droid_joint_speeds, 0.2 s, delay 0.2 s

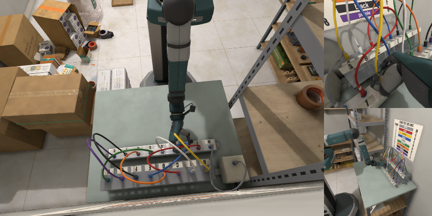R joints -3 71 98 -55 69, 708 77 47, 60 60 -52, 71 -71 1, 1, tips 19 34 107, 19 57 107, 7 43 70. Torso joints 707. Base. Camera 884 -10 827, -44 -3 -90, -1 100 -3

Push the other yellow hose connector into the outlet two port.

[0.00, 0.00, 0.00, 0.00, 0.00, 0.91, 0.004, 0.005, -0.001, 0.000, 0.000, 0.000, 0.000, 0.000, 0.000, 0.001, 0.000, 0.000, 0.00]
